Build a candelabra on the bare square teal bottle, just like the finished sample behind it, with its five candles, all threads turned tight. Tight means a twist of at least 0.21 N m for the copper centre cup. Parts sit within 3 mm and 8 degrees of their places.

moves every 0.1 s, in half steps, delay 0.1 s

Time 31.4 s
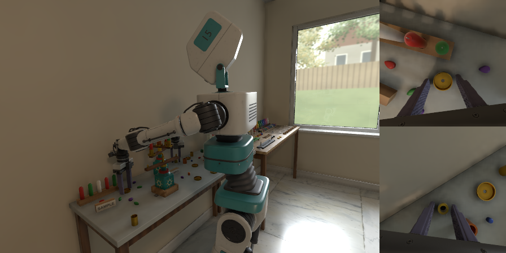C509 R466627620496598520598500519042e536528597 L404627507500600500526500597067e444541446

R500500500
R500500500500500500460 L500500500500500500460
R502500501500500500460 L500500500500500500460
R500502500500500500460 L500500500500500500460
hold
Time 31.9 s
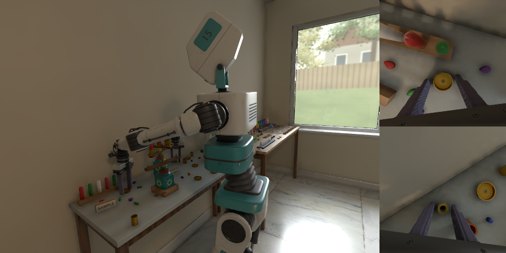C509 R466627620496598520598500519042e536528597 L404627507500600500526500597063e444541446

R500500500500500500463 L500500500500500500460
L500500500500500500490
L500500500500500500490
L500500500500500500490
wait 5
R500476500 L500484500
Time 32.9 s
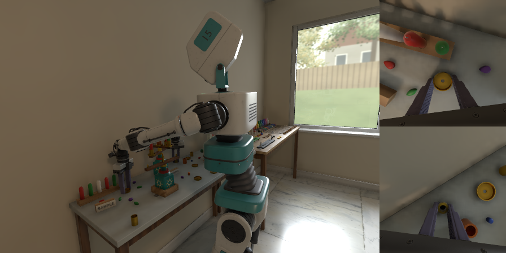C509 R466627620496598520598500519023e536528597 L404627507500600500526500597047e444541446

R501450498500498500500 L500468500
R507428495500494500500 L500452500e488470489
R515416488498492499500 L500446500
R527412473498490499500 L500454500
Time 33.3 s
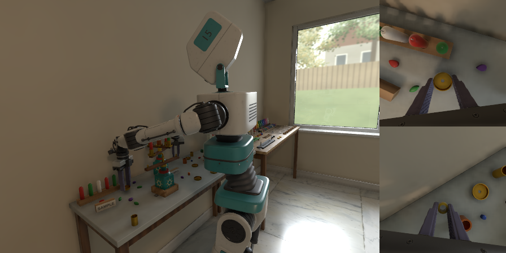C509 R467617620495598521598501521023e540523599 L404621507500600500526500597047e442538445

R537416458501488498500 L500468500
R542422445501488498500 L500480500
R540430435499488497500 L500488500
R536440424498488499500e536470505
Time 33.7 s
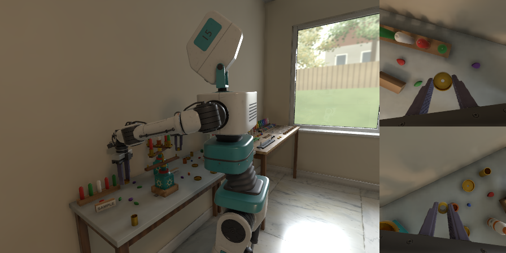C509 R474598611493598521596501529023e551513603 L404614507500600500526500597047e441534443

R531446417498488499500e524470501 L500498500
R524450409499488497500
R515456404499488497500 L500500500
R507462403498488499500
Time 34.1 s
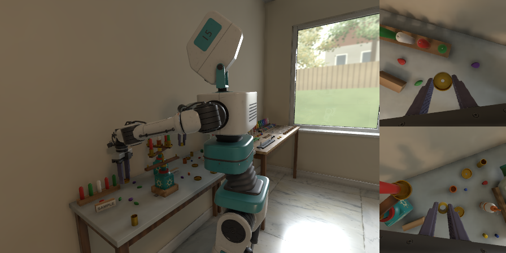C509 R481586594491598520592500538023e558507604 L404613507500600500526500597047e441533443

R502466400498486499500
R495468399498486499500
R489470398498488499500e441472479
R482474399498488499500e433470473
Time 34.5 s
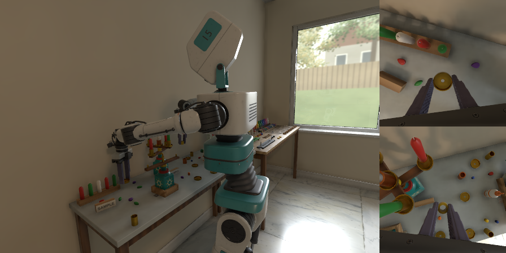C509 R482578572490598519588500547023e551503601 L404613507500600500526500597047e441533443

R475476400498488499500e427474467
R472478401498488499500e422476458
R468480400500488500500
R464482403499486502500
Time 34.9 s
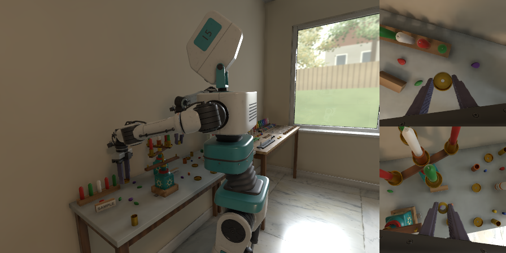C509 R478572550489598518583500555023e535497594 L404613507500600500526500597047e441533443

R461482404497486501500
R459484405497488501500
R453486407499488502500
R450488409499488502500
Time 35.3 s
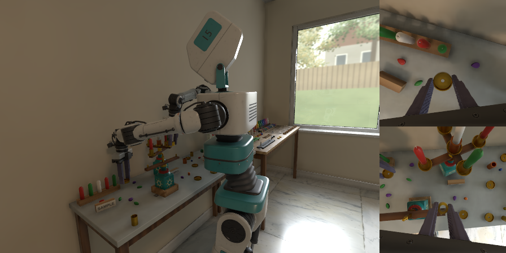C509 R470568528487598516578500563023e518494580 L404613507500600500526500597047e441533443

R452490417500488500500
R460492437499490502500e464494443
R473494457499494502500
R485496477499496502500
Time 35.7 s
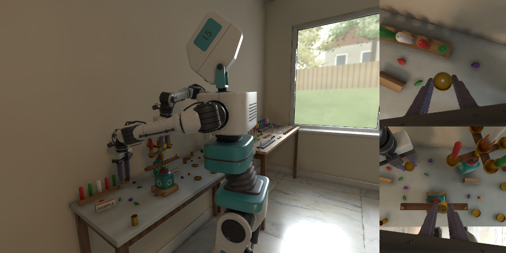C509 R460566511486598515572499569023e507493565 L404613507500600500526500597047e441534443

R492498489
R496500495
hold
hold
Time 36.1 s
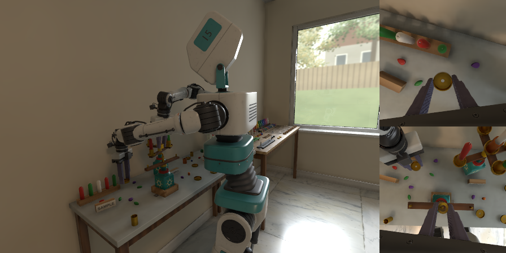C509 R458565507485598515571500571023e505492562 L404613507500600500526500597047e441534443

hold
R508514493
R514528487
R510528489
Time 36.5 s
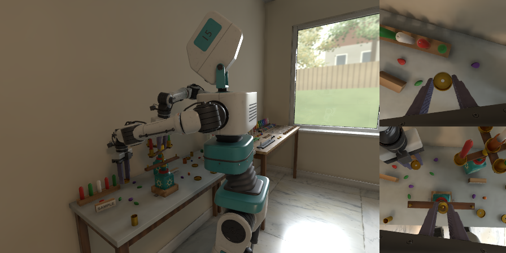C509 R459568506485598515571500571023e505493562 L404613507500600500526500597047e441534443

R503520495
R501518498
R500518500
R499518502
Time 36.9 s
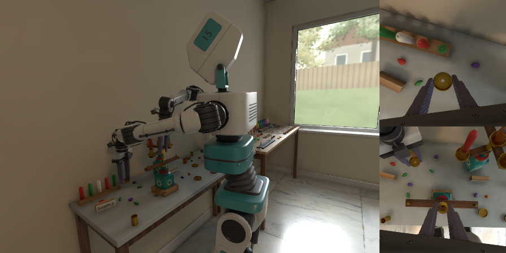C509 R460572505485598515571500571023e504495561 L404613507500600500526500597047e441534443

R500518500
R500518500
R500516500
R500510500
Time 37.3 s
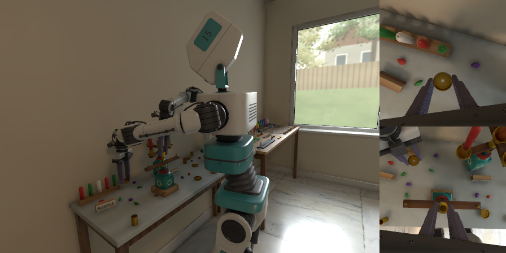C509 R459576505485598515571500571023e503497561 L404613507500600500526500597047e441534443

R500506500
hold
R500502500
hold
